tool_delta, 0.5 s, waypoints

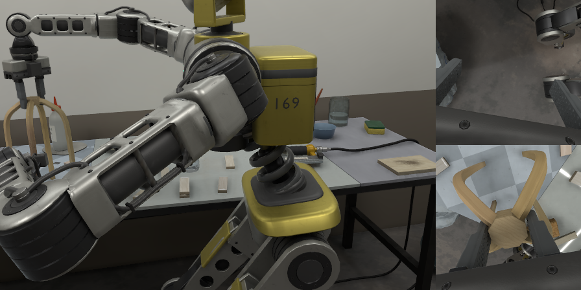R -519 271 1172, 0 100 0, 58 0 81, 43. L -322 440 746, 12 87 48, 97 0 -25, 110. Base. Camera 539, -1 33 94, 100 2 0

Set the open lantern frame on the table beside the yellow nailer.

R495499454500500500491 L500500500 B500500500
